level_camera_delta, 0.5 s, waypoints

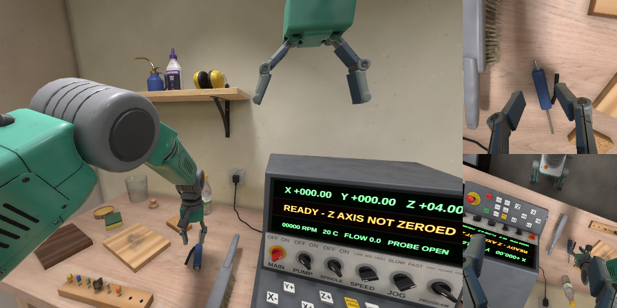R 107 -14 248, 0 100 0, -99 0 15, 116. L -129 418 493, -1 100 -1, -99 -1 -11, 42. Base. Camera 1480, 0 23 97, 100 0 0

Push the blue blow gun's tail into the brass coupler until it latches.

R500500500 L509529505501500500500 B500500500
